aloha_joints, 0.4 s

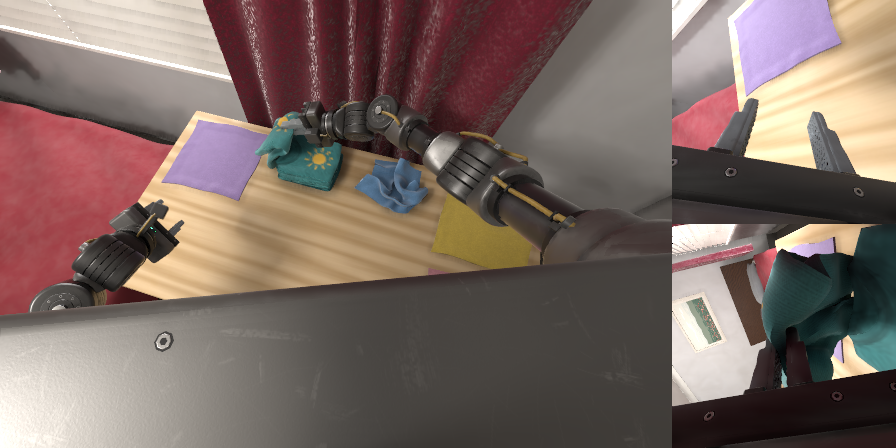R joints 48 5 -55 46 -34 11 118, 667 72 1006, 34 86 -38, -14 -35 -93, 7. L joints -19 31 1 128 -24 -56 -12, 435 351 1008, 74 0 -67, -58 -50 -64, 52. Torso joints 944. Base. Camera 109 -5 1617, 40 -4 -91, -9 -100 0
[-0.328, 0.537, 0.026, 2.230, -0.417, -0.972, -0.203, 0.47, 0.845, 0.090, -0.966, 0.805, -0.601, 0.187, 2.052, 0.06, 0.944, 0.000, 0.000, 0.000]

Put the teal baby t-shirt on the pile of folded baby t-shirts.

[-0.328, 0.538, 0.026, 2.229, -0.417, -0.971, -0.202, 0.47, 0.806, 0.154, -0.954, 0.885, -0.620, 0.160, 2.048, 0.04, 0.944, 0.000, 0.000, 0.000]
